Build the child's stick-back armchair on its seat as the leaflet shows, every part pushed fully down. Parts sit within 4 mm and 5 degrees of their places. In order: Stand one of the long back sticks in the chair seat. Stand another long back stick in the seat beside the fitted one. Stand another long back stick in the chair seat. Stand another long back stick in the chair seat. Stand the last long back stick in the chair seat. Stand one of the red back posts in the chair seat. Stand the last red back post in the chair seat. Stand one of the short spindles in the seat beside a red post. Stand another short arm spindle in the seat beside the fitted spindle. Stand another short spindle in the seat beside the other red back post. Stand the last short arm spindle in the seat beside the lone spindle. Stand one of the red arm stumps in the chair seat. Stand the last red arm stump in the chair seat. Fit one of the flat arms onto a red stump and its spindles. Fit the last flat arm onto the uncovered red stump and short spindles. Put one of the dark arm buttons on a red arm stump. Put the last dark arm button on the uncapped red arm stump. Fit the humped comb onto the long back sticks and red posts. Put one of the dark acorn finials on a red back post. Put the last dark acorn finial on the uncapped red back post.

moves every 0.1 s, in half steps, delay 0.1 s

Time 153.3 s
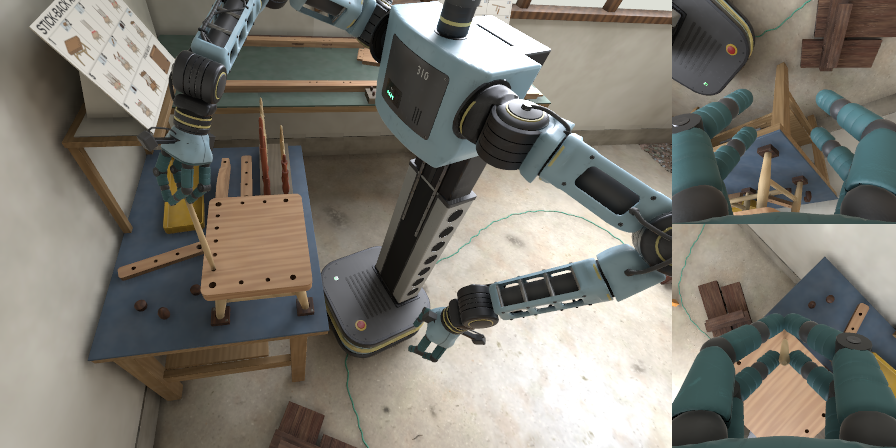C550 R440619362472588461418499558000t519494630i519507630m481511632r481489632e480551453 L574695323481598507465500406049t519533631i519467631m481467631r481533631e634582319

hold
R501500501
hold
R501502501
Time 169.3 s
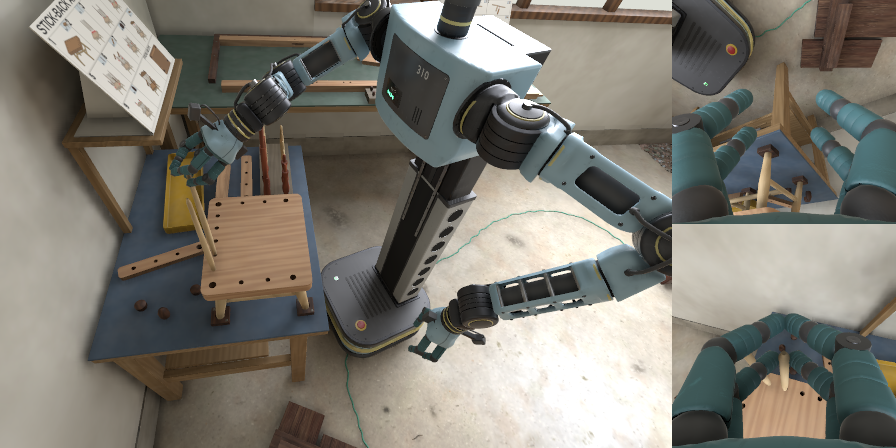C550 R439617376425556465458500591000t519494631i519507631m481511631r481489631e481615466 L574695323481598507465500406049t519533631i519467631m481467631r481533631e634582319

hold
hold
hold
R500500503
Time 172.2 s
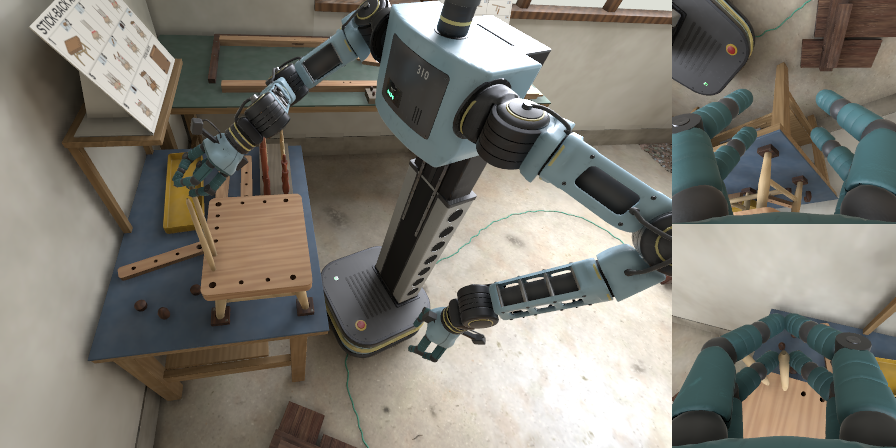C550 R438624376425556465458500591000t519494631i519507631m481511631r481489631e483618468 L574695323481598507465500406049t519533631i519467631m481467631r481533631e634582319

hold
hold
R500504503
R499506501
R499508501
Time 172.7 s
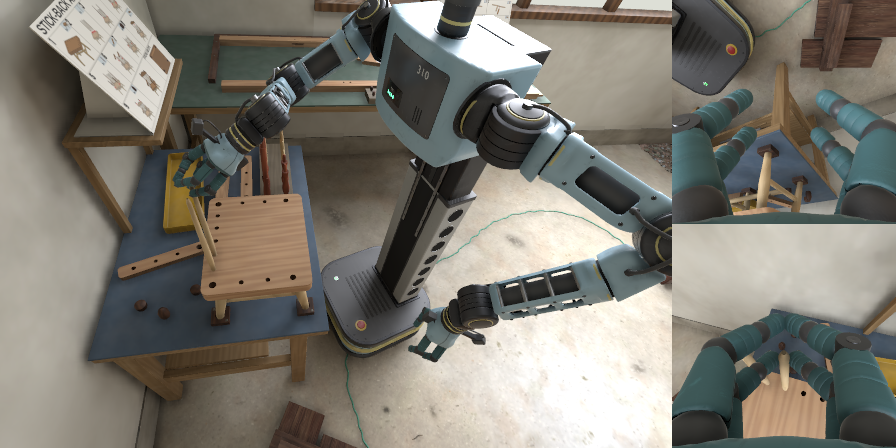C550 R438625376425556465458500591000t519494631i519507631m481511631r481489631e483618468 L574695323481598507465500406049t519533631i519467631m481467631r481533631e634582319

R499508501
R499508501
R499508501
R499508501t500503499i500496498r500503499
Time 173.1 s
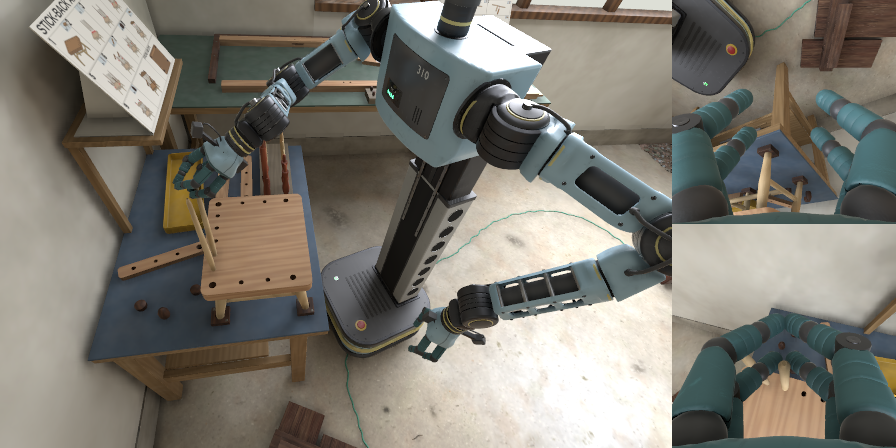C550 R438626375425556465458500591000t519494631i519507631m481508630r481492630e484618468 L574695323481598507465500406049t519533631i519467631m481467631r481533631e634582319

R499508501e496496501
hold
hold
hold
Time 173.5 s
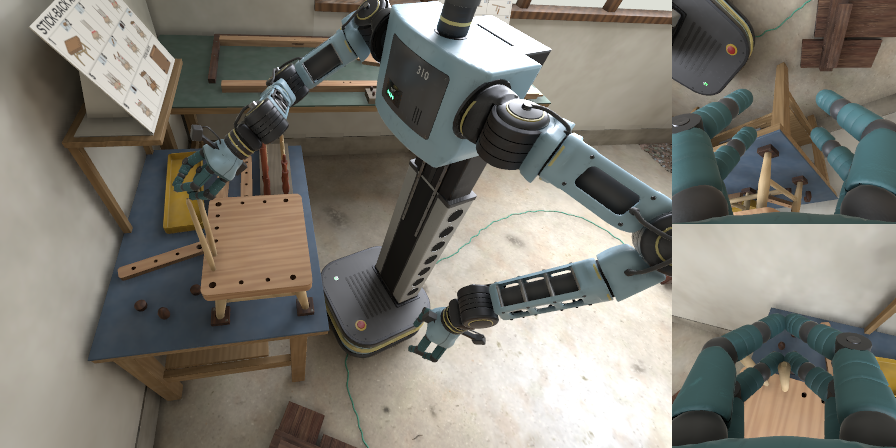C550 R437628375425556465458500591000t519494631i519507631m481508630r481493630e483618468 L574695323481598507465500406049t519533631i519467631m481467631r481533631e634582319

hold
Rt500501500i500497499m500500499r500500499
Rt500494500i500504500m500505501r500494501
Rt500487500i500512500m500511501r500488501
Rt500486500i500513500m500513501r500487501
Rr500491501
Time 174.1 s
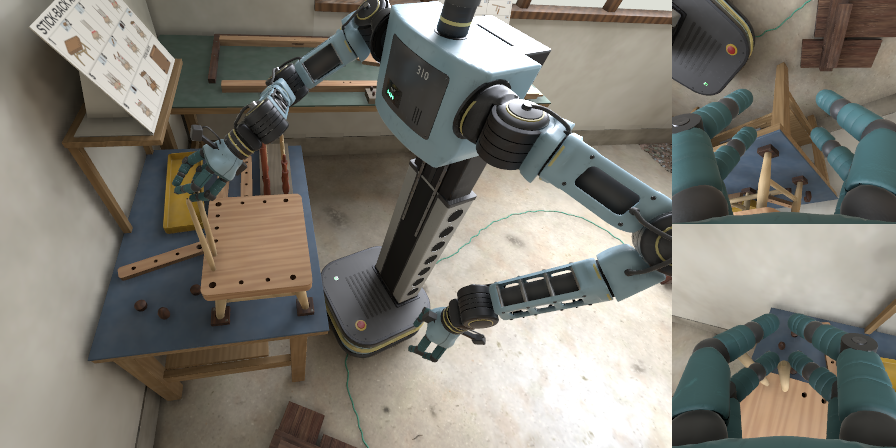C550 R437628375425556465458500591012t519486631i519513631m481514630r481486630e483618468 L574695323481598507465500406049t519533631i519467631m481467631r481533631e634582319

hold
hold
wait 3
R505494506
R510488507
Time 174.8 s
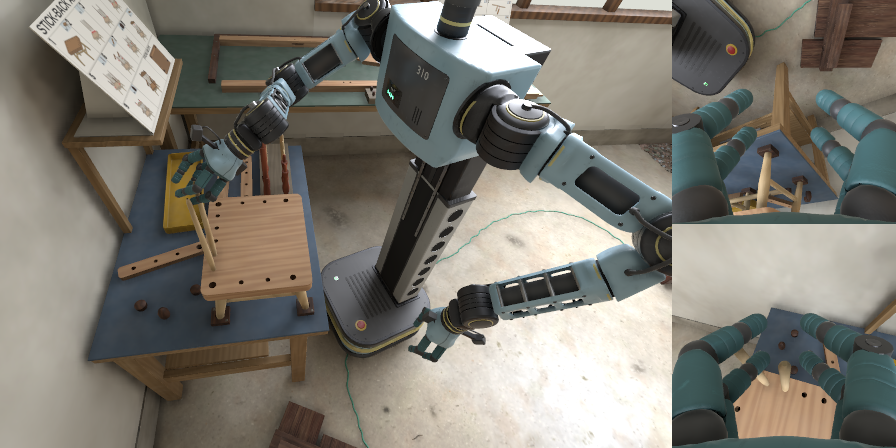C550 R437628375425556465458500591026t519479631i519521631m481521631r481479631e483618468 L574695323481598507465500406049t519533631i519467631m481467631r481533631e634582319

R511484509
R511484509
R511484509
R512484508
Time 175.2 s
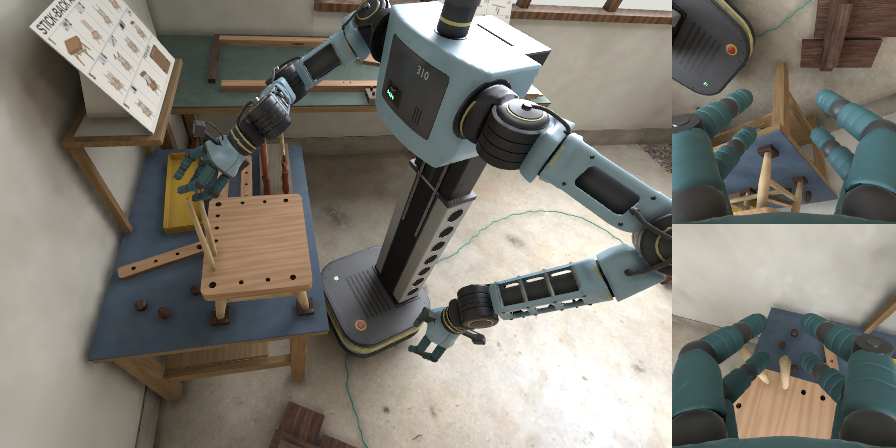C550 R439626376425556465458500591026t519479631i519521631m481521631r481479631e483618468 L574695323481598507465500406049t519533631i519467631m481467631r481533631e634582319

R510488507
hold
hold
Rt500505500i500496500m500496500r500505500
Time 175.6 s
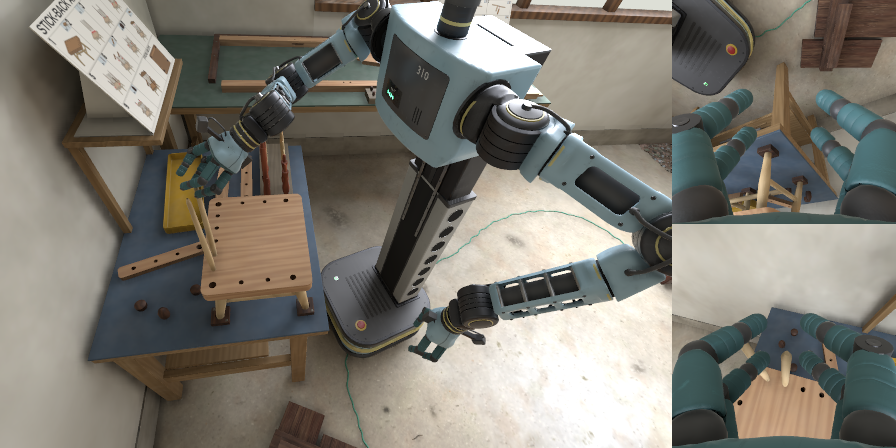C550 R440624377425556465458500591026t519479631i519521631m481521631r481479631e483618469 L574695323481598507465500406049t519533631i519467631m481467631r481533631e634582319

hold
Rt500505500r500505500
Rt500505500i500496500m500496500r500505500
Rt500505500i500496500m500496500r500505500
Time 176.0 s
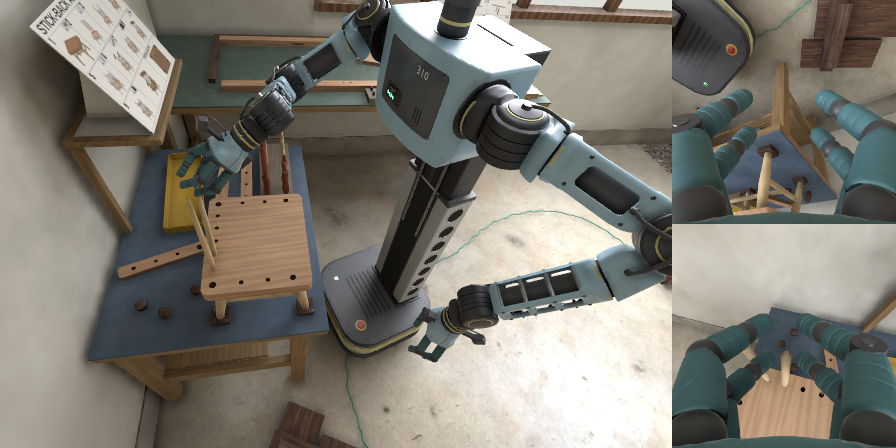C550 R440624377425556465458500591017t519484631i519517631m481518631r481484631e483618469 L574695323481598507465500406049t519533631i519467631m481467631r481533631e634582319

Rt500505500i500496500r500505500
Rt500505500i500496500m500496500r500505500
Rt500505500i500496500m500496500r500505500
Rt500505500i500496500r500505500
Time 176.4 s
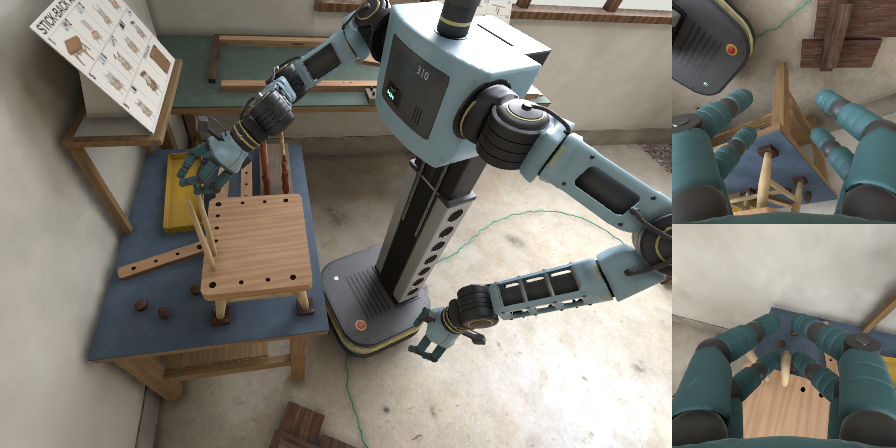C550 R440624377425556465458500591006t519491631i519513631m481514631r481489631e483618469 L574695323481598507465500406049t519533631i519467631m481467631r481533631e634582319

Rt500504500i500496500m500501500r500500499
Rt500503500i500496500r500500499
Ri500496500
Ri500495500
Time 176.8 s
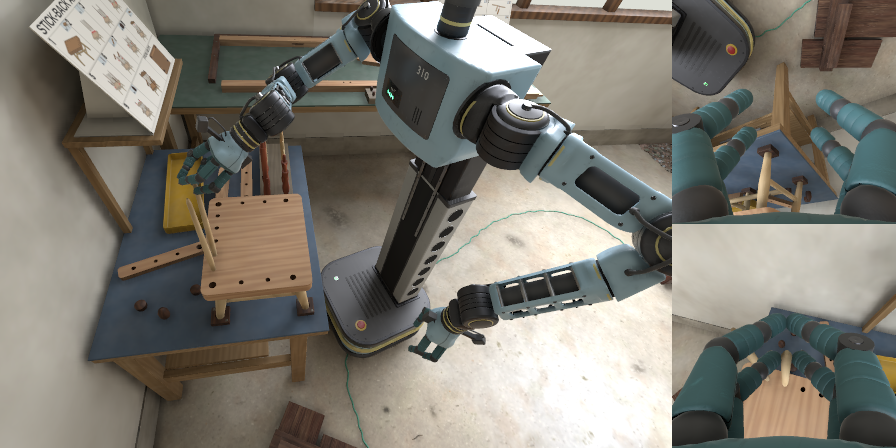C550 R440624377425556465458500591000t519495631i519509631m481515631r481490631e483618469 L574695323481598507465500406049t519533631i519467631m481467631r481533631e634582319

Rt500503499i500497499m500497499r500503499
Rt500504498i500496497m500494498r500505498
Ri500495497r500506498
Rt500504498r500505498
